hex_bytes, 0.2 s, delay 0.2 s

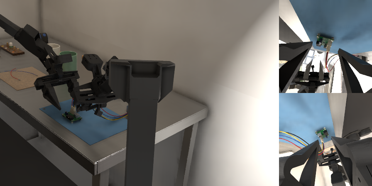R -132 445 853, -51 73 46, -75 -12 -65, 29. L -195 481 940, 50 66 -56, 74 2 68, 59. Camera 520, 4 41 91, 100 -9 0

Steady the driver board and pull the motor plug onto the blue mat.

8008008008008008008F382B7F48957F57FC7FD1A9
